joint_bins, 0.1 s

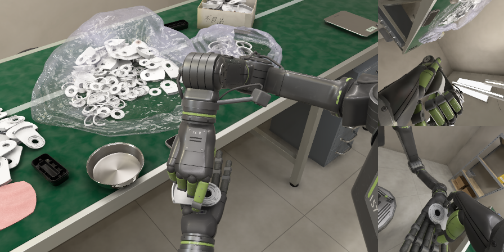R joints 77 35 -54 108 98 -83 -14, 406 -46 202, 1 2 -100, 6 100 2, 31, tips 16 15 108, 16 79 109, 6 44 64, -10 41 57, -21 41 52. L joints 28 14 -37 103 130 -42 112, 424 -81 258, 11 -47 88, 15 88 45, 28, tips 56 -104 74, 27 -141 101, 5 -153 102, -17 -144 97, -40 -123 85. Torso joints 286. Camera 381 359 725, 8 -75 -66, -99 -11 0

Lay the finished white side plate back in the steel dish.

129 127 128 127 129 127 129 43 128 128 128 128 128 128 128 128 128 128 128 128 128 128 128 128 128 128 128 128 128 128 74 128 128 128 128 128 128 128 128 128 128 128 128 128 128 128 128
